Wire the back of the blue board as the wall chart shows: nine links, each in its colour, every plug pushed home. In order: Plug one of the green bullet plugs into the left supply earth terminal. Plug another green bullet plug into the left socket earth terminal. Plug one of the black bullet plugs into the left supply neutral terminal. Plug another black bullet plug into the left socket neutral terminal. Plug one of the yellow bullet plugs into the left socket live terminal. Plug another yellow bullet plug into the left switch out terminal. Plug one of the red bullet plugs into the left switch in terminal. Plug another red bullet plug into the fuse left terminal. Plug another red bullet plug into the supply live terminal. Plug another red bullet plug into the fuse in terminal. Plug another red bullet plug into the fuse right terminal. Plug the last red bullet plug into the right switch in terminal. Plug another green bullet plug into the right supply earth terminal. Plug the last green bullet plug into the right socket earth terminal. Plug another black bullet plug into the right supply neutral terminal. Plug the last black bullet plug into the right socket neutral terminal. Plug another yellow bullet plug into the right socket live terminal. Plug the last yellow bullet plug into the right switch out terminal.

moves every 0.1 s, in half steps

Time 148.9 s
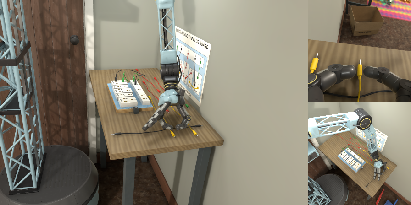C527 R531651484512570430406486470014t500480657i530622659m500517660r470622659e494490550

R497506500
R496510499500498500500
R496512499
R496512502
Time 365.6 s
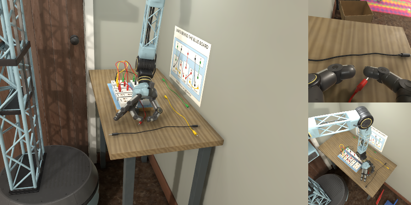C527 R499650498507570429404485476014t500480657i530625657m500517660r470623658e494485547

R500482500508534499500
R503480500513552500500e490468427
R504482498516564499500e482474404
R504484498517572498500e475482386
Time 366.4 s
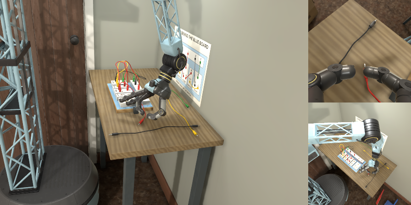C527 R498645499457584466424488564014t500480657i530625657m500517660r470623658e484480509

R498496499512592481500
R496496499506590479500
R493496502501590478500
R493496502497590478500
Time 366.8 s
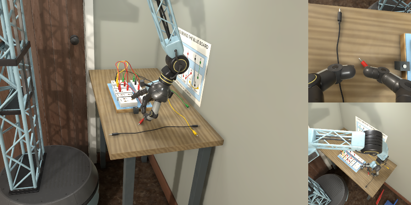C527 R498644500457590495471492595014t500480657i530625657m500517660r470623658e474477491

R493496502491590478500
R492498504486592482500e476464469
R494498505484592485500e490462490
R492500507485590486500
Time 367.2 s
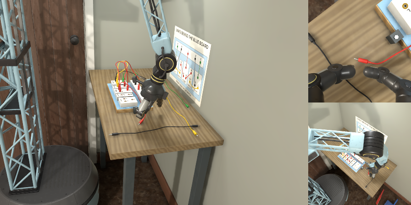C527 R496644501475596511545501589014t500480657i530625657m500517660r470623658e470470486

R492500507486588489500
R492500507486590489500
R491504508488590489500
R491506508488588489500
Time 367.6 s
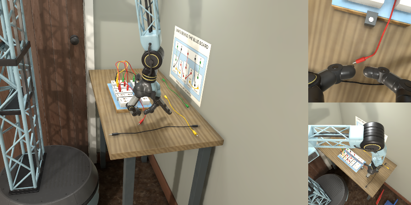C527 R495644503490599512588503548014t500480657i530625657m500517660r470623658e473463491

R492508507487588490500
R494512508487586490500
R496516509486580492500
R496520505488568496500
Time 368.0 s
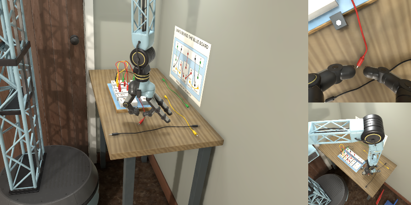C527 R494646504503600505599498483014t500480657i530625657m500517660r470623658e479462502

R498520503490548500500
R499516502494528501500
hold
hold
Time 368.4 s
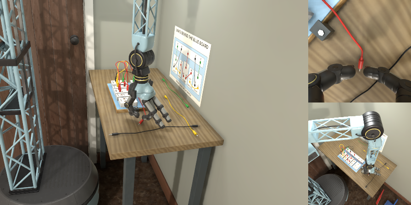C527 R494650504504600498588496453014t500480657i530625657m500517660r470623658e483465508

hold
R502502501500502500500
R502506501500506500500
R503510500500508500500
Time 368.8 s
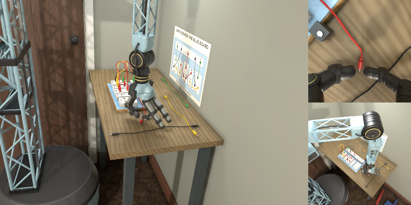C527 R494651504504600498587496451014t500480657i530625657m500517660r470623658e483465509

R503510500500508500500
R503510500500508500500
R503510500500506500500
R503508500
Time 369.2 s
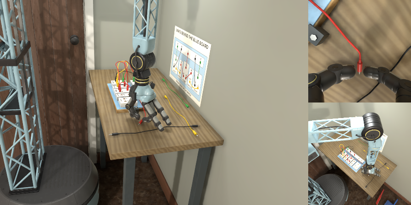C527 R495653504503600498584496446014t500480657i530625657m500517660r470623658e484468509

R500508500
R499510502
R500510500
R500510500
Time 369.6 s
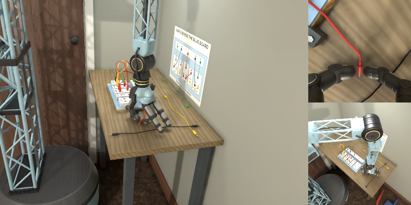C527 R495655504503600498584496446014t500480657i530625657m500517660r470623658e484470509

R500510500
R500508500
hold
R500500500
Rt500500501
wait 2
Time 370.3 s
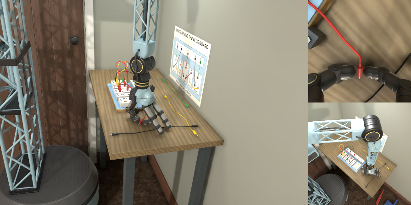C527 R495656504503600498584496446013t500481658i530625657m500517660r470623658e484471509

hold
Rt500500501
Rt500501501m500499500
Rt500504500m500496500
Rt500505500m500495500
Rm500495500
Rt500500499m500498499r500501499
Rt500505497i500496504m500489494r500499501
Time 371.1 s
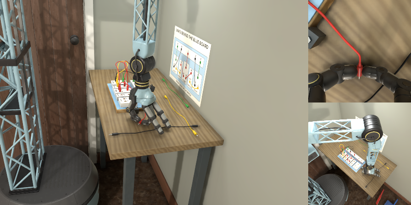C527 R495656504503600498584496446007t500484658i530625657m500514661r470623658e484471509

Rt500510494i500493506m500481488r500495504
Rt500513492i500493506m500478485r500492507
Rt500513492i500492506m500480486r500491507
Rt500514492i500492506m500479487r500492506
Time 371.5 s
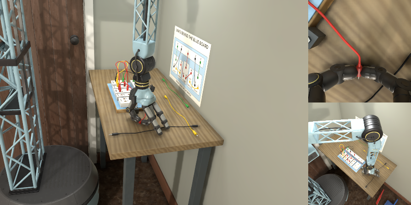C527 R495657504503600498584496446004t500485657i530617663m500511659r470616664e484471509

Ri500492506r500492506
Ri500492505r500492505
Ri500492505
R499496502i500492505r500496503
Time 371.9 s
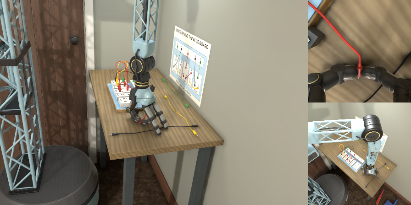C527 R495656504504600498584495446003t500485657i530610669m500512659r470610669e484471509

R497492500i500492505m500478486r500493504
R497484498i500492505
R496476495t500514492r500499500
R494478491
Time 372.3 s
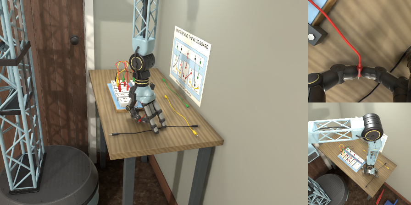C527 R494653503504600498584496446003t500485657i530601674m500512659r470599675e483468509

R490486487
R493494490
hold
R500500500
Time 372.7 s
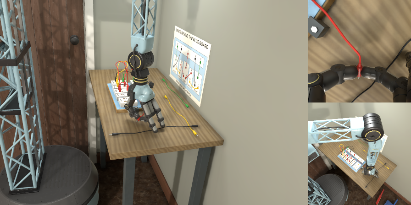C527 R493651501504600498584496446003t500485657i530600674m500512659r470601674e482466507

hold
hold
R504496498500488500500
R511490496500468497500
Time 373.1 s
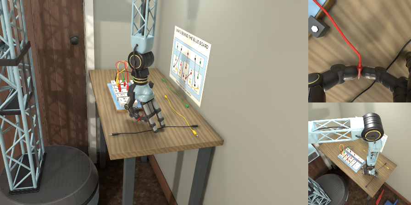C527 R493651501503600498586496449003t500485657i530600674m500512659r470601674e482466507

R519488492499442492500
R525490486498422489500
R526502485497414488500
R529516484500418487500
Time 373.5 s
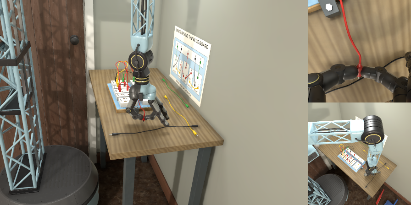C527 R499649499511599501599489500003t500485657i530600674m500512659r470601674e479465500

R520524490502442491500
R509526492501470496500
R504518498500490497500
R502508501500498497500
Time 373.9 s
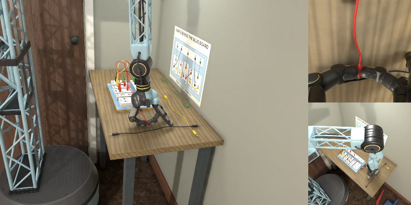C527 R502654498514599505595485529003t500485657i530600674m500512659r470601674e475471493

hold
hold
hold
Rt500512493m500480488r500506497
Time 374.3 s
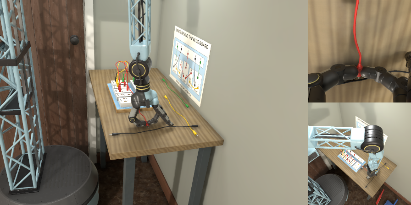C527 R502654498515599505594484529003t500485657i530600674m500512659r470601674e475471493

R499498502t500505498m500491496r500503499
Rt500499500m500499500r500499500
R500498500m500500499
R500488500t500499499m500500499
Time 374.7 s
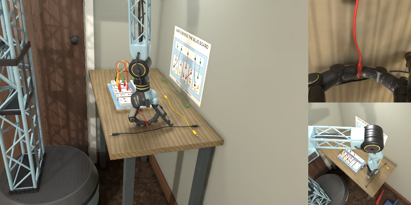C527 R502654498515599505595484528006t500484658i530600674m500513660r470601674e475471493

R500478500500496500500m500500499
R500470500500482503500t500498499i500504497m500502499r500510495
R500470500500466507500t500497500m500504500
R503472500498442513500t500497500i500504498m500504500
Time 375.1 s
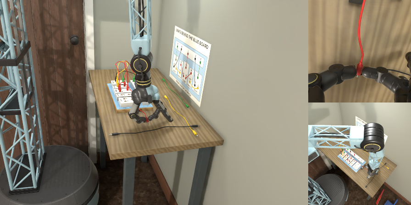C527 R502648498513599506590486541010t500482657i530602673m500515659r470601675e473465491

R504476501497422518500t500499500i500509495m500502500r500510494
R504480498494412518500i500514491m500501500r500508495
R504486498492410517500t500500501i500513491r500513491
R503492502495410516500i500510492r500508494
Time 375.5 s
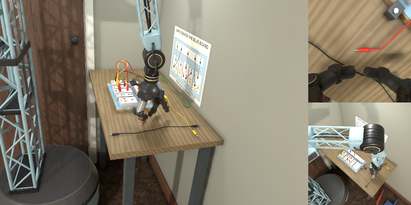C527 R502644497496600505550497587014t500481657i530615665m500517659r470611668e471464489

R505496504497410518500i500508493m500500501r500512490
R504498501499412522500
R503500502501414526500i500508493r500509492
R502502504500414527500i500505496r500508492
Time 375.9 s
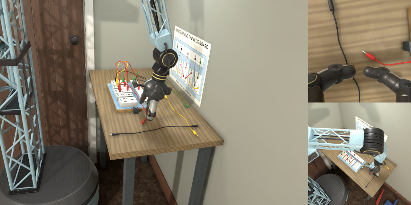C527 R502644498480598497484500599014t500480658i530620661m500517660r470618662e471469488

R504502505496414529500i500505496r500505496
R502504507492414531500r500505496
R502504507487416530500r500505496
R500506507482414524500e554514598
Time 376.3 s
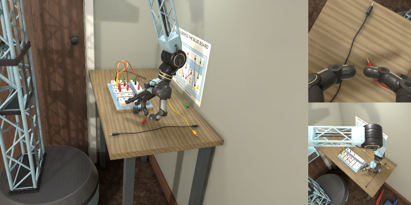C527 R502644498468592475428494569014t500480658i530623659m500517660r470623659e480474500

R498506509477414520500i500502498
R498508509474416515500
R498510509473416512500e550512640
R494516508471420508500i500503497e539528637
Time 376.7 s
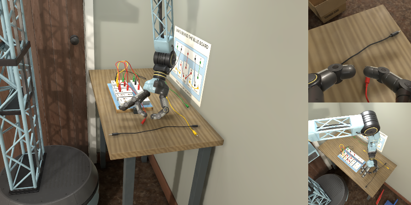C527 R503646498483581444402489514014t500480658i530622659m500517660r470625657e490476526

R492522504472428504500e528540629
R492524504479444502500e517544598
R496518505484462501500e508538566
R494514501490482500500
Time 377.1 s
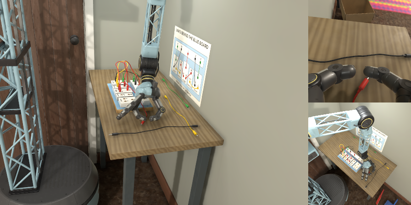C527 R502650498509571431405486473014t500480658i530622659m500517660r470625657e494484546

R499504502497494498500
hold
R498500499500500500500
R498500499
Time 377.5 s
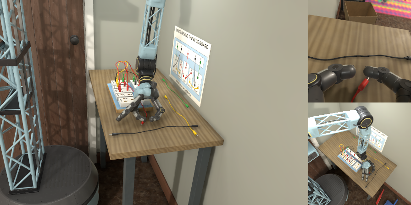C527 R502651498511570430405486471014t500480658i530622659m500517660r470625657e494486548

R499500502500502500500
R495494506500512500500
R492488511500522500500
R488490519500538500500e498496479
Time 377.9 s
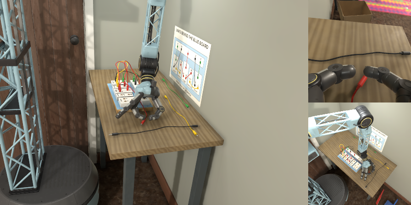C527 R501649500505570429403486479014t500480658i530622659m500517660r470625657e495484547

R484498525500552500500e495506464
R486506522500548500500
R491510516502534501500
R493510510500518503500
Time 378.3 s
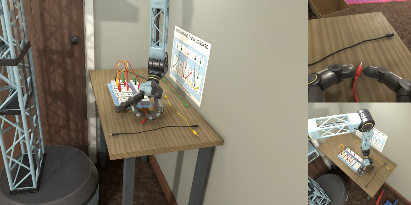C527 R497650504483570431402486510014t500480658i530622659m500517660r470625657e493487541

hold
hold
hold
hold
R500504500
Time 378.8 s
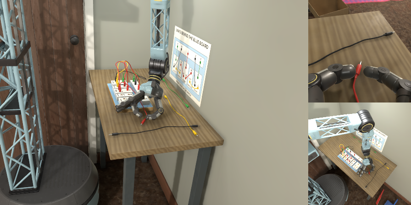C527 R497650505480570431402485513014t500480658i530622659m500517660r470625657e493488541

R498508499
R497510500
R497510500
R499512502
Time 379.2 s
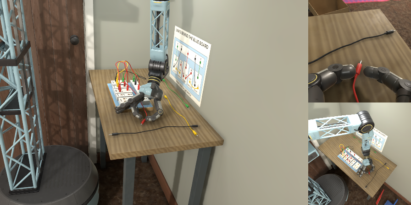C527 R497653505480570431402485513014t500480658i530622659m500517660r470625657e493489541

R500512500
R500510500
R500508500
R500510500
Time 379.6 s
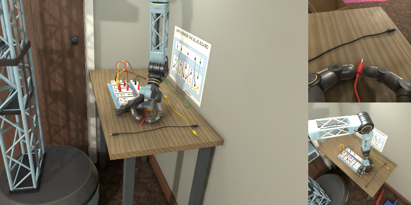C527 R497655505480570431402485513014t500481658i530622659m500517660r470625657e493492541

R500510500
R499498502
hold
R498500499500500500500t500499501
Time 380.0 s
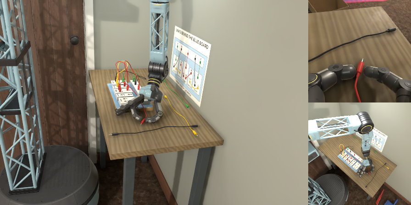C527 R497655505481570431402485513013t500481658i530622659m500517660r470625657e493492542

hold
R500500500
hold
Rt500502500i500502498m500498500
Rt500505500m500495500
